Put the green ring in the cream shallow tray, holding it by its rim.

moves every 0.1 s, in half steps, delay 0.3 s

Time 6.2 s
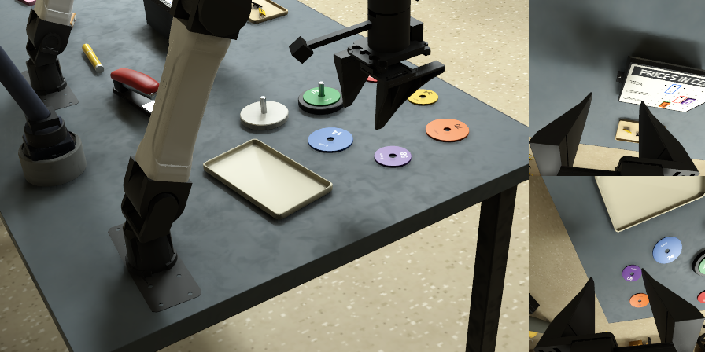C535 R524646491500600501455499590075 L457649623501600500454501589075

hold
R497500512500498500500
R495500532502494499500
R491504569503488495500
R483508606507480492500
R478514636510472490500
R478518651512466486500
R480524657515462483500
R481528662516460482500
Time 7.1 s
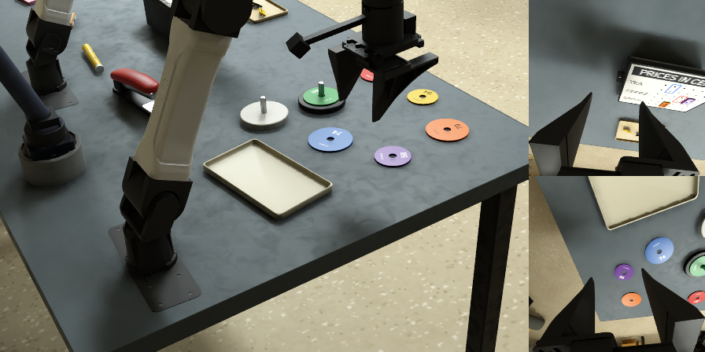C535 R522646501502600503448499585075 L457649623501600500454501589075

R484534662516460482500
R485540661516458482500
R487546649515462483500
R489550630512468486500
R495546599508478488500
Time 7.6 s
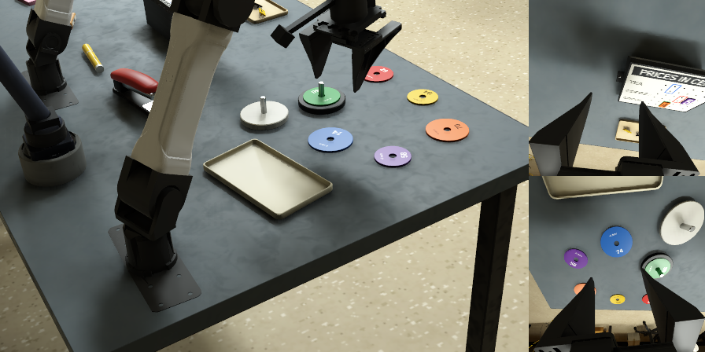C535 R516650530508599512428498569075 L457649623501600500454501589075

R500536570505486491500
R503524542
hold
hold
R507504505500498497500
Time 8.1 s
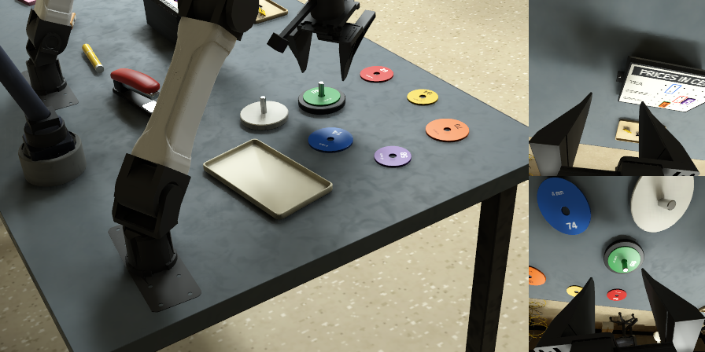C535 R513659551512597519417499556075 L457649623501600500454501589075

hold
hold
R502510506
R499520511502498499500
R497536515503500500500
R497548518504500502500
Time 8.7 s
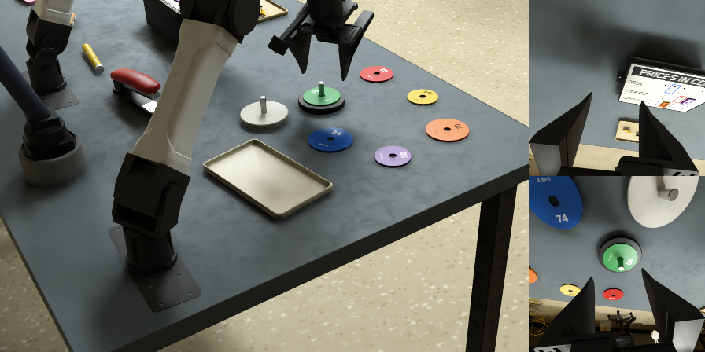C535 R513660553512597520417499555075 L457649623501600500454501589075

R499550518
R501542517507502502500
R501532517
R503522516
R501514514
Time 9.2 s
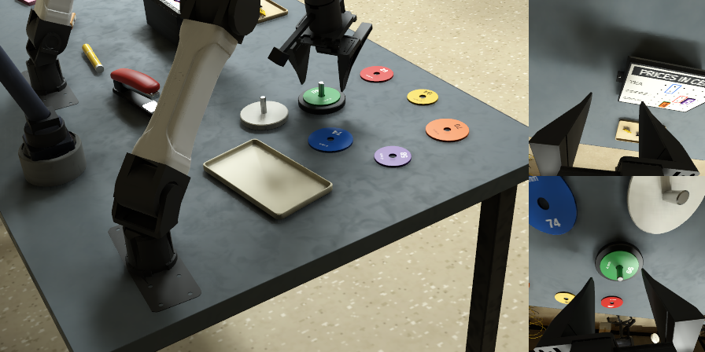C535 R512667553511598519416499554075 L457649623501600500454501589075

hold
hold
hold
R499506506
R495510504
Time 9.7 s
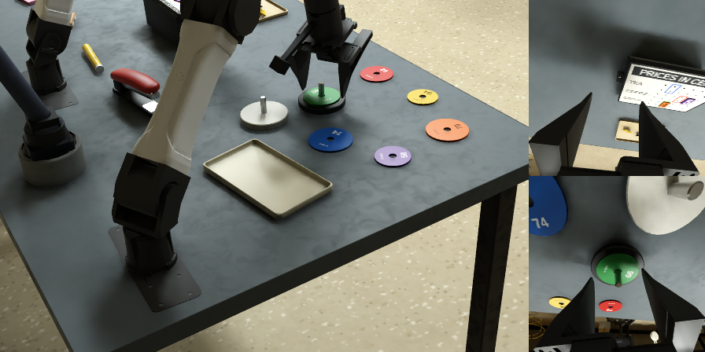C535 R512669555511597521416498555075 L457649623501600500454501589075

R493514503
R493516503
R495512507
R498510507
R498512507
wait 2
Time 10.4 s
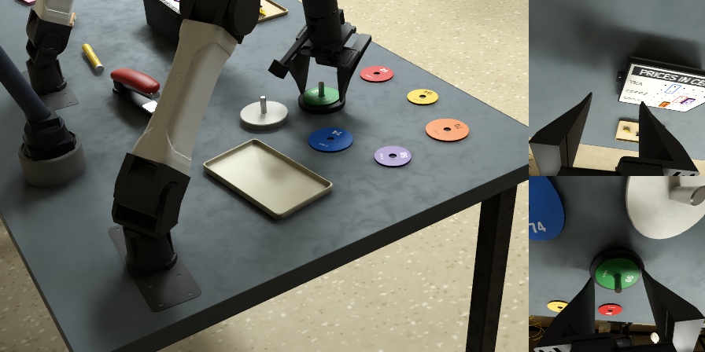C535 R511671554511597521416497555075 L457649623501600500454501589075

R499510508503502500460
R499510508503502500460
R502510506502502499460
R502510506502502499490
R501510507502502499490
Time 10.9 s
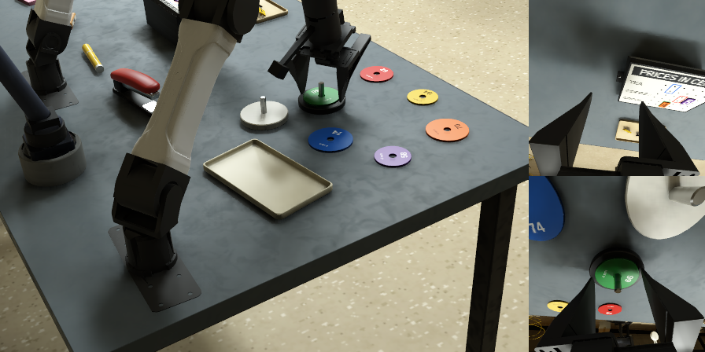C535 R511671555511597522416497555065 L457649623501600500454501589075

R501510507500502500490
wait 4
R498500501
R496488498498502501500
R495476497
R495462497
R495452497
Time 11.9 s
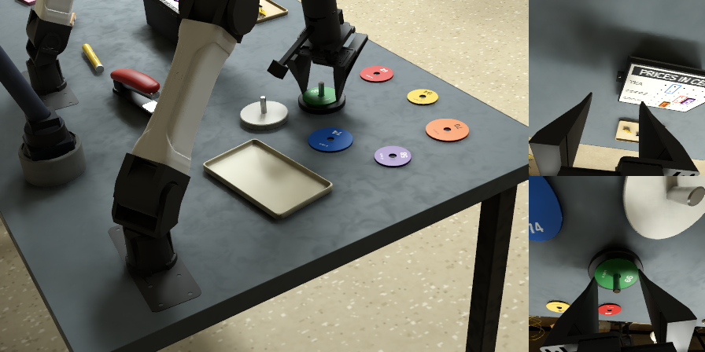C535 R511671555511597521416497555065 L457649623501600500454501589075

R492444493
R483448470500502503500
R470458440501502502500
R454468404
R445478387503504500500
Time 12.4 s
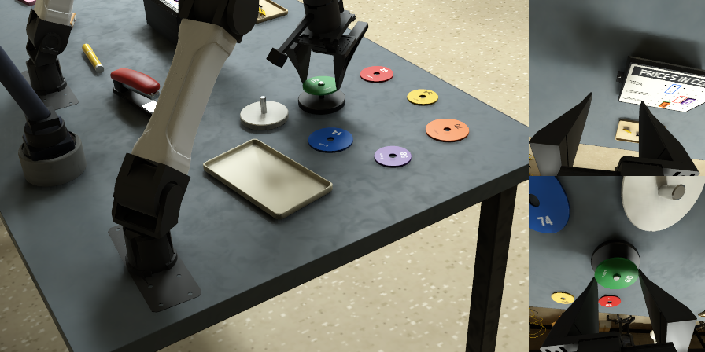C535 R511663555511597522416498555065 L457649623501600500454501589075

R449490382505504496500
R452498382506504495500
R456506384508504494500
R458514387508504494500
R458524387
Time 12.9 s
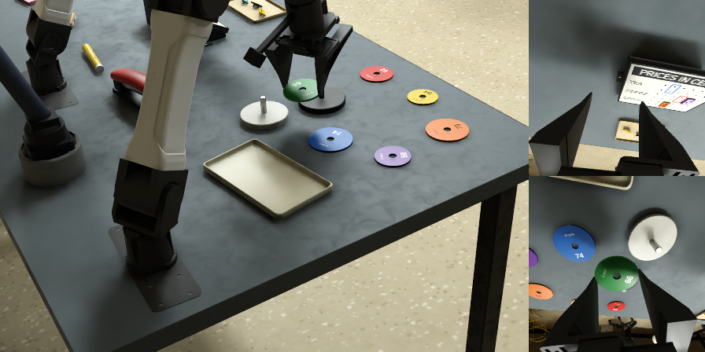C535 R501658534509598518418497557065 L457649623501600500454501589075

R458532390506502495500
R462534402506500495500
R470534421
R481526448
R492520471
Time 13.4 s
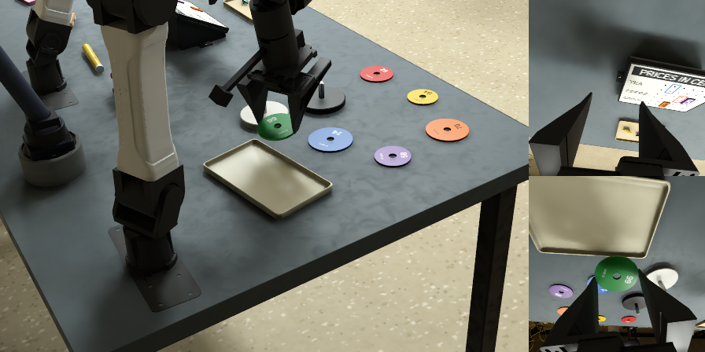C535 R491662509511598518420498560065 L457649623501600500454501589075

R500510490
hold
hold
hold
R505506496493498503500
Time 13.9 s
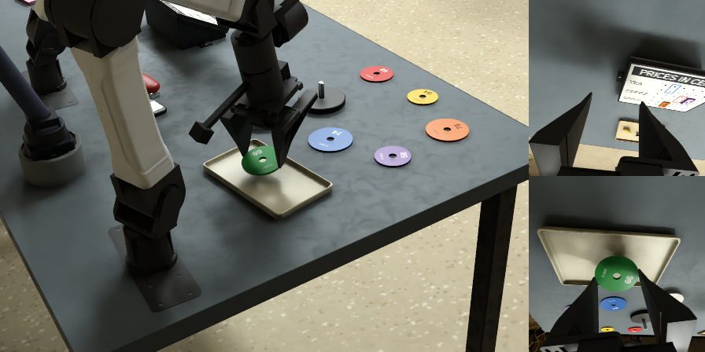C535 R486667498512598519420498561065 L457649623501600500454501589075

R504512486482498509500
R505522481476500514500
R502526478474500516500
R498526478477498513500
R497522484
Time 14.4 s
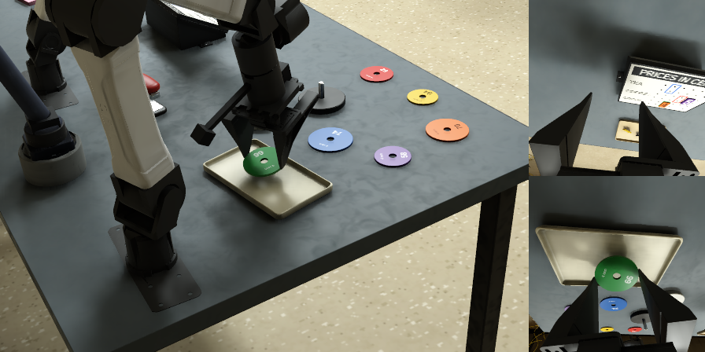C535 R487668499510598516420498560065 L457649623501600500454501589075

R498516488
R501510494
R502508496
hold
hold
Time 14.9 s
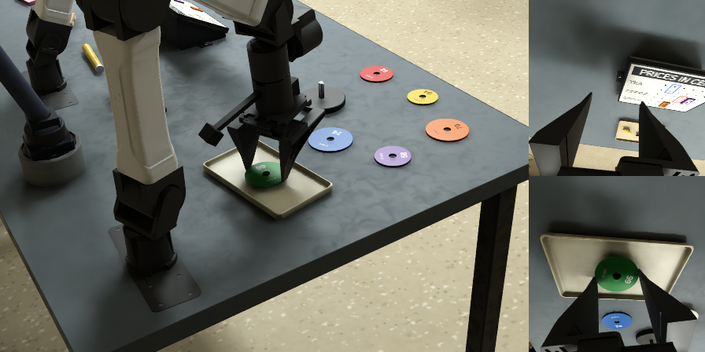C535 R487672496504600506420499561065 L457649623501600500454501589075

hold
R504502499500498497510
hold
hold
hold
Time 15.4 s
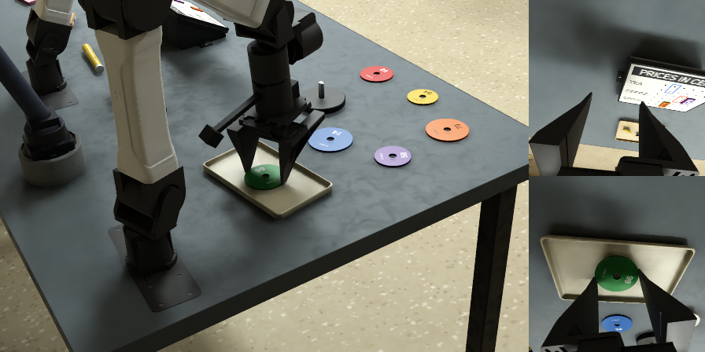C535 R487673496503600505420499561067 L457649623501600500454501589075

R504498499
R502484499499498498500
R499464496497498500500
R499430496
R498404491
R496398488496500501500
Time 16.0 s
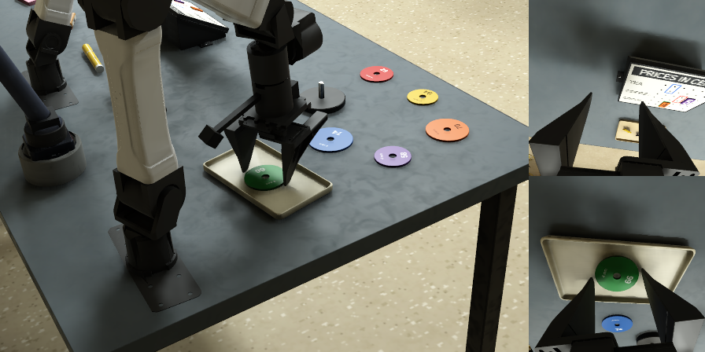C535 R487671496504600506420499560075 L457649623501600500454501589075

R492410483
R487438480
hold
hold
hold
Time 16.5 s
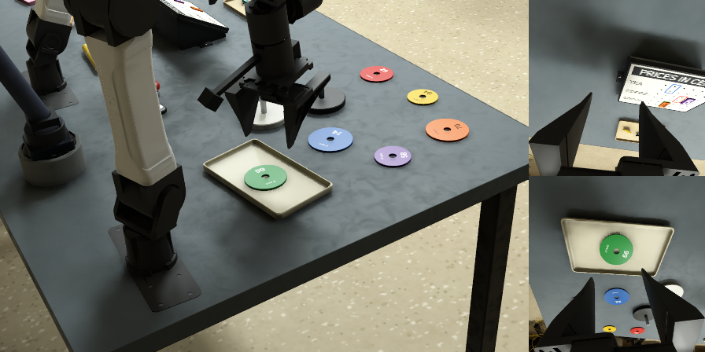C535 R489655498506599508420500560075 L457649623501600500454501589075

hold
hold
hold
hold
hold
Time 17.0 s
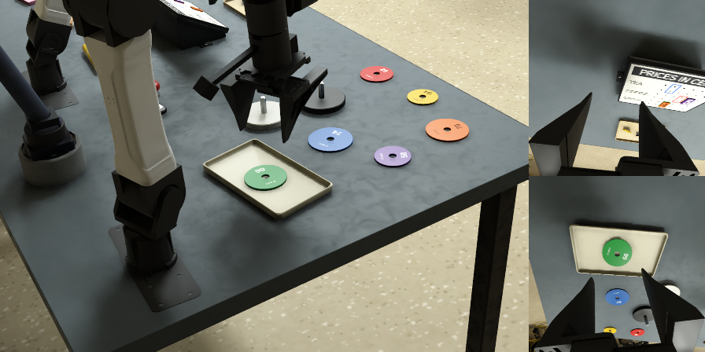C535 R487654496504600505420500560075 L457649623501600500454501589075

hold
hold
hold
hold
hold
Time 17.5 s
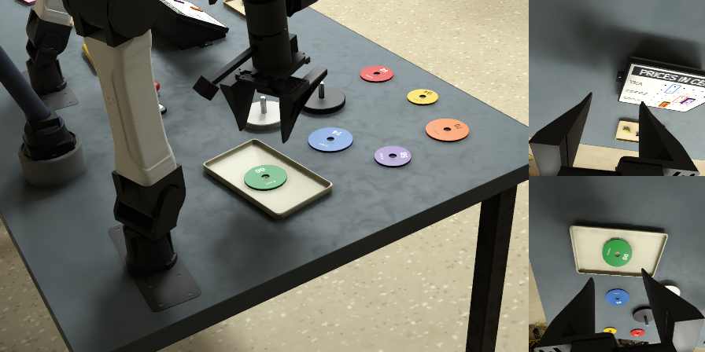C535 R487654496504600505420500560075 L457649623501600500454501589075

hold
hold
hold
hold
hold
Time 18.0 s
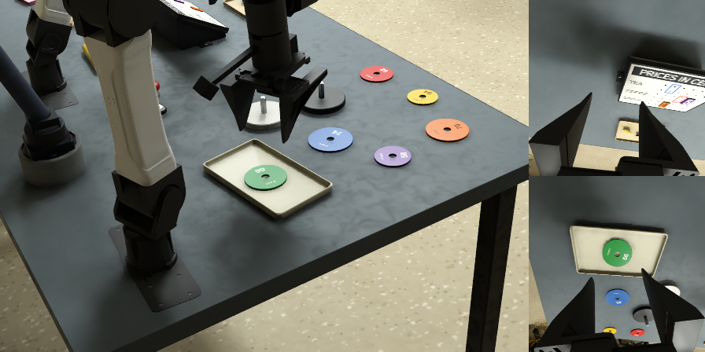C535 R487654496504600505420500560075 L457649623501600500454501589075

done
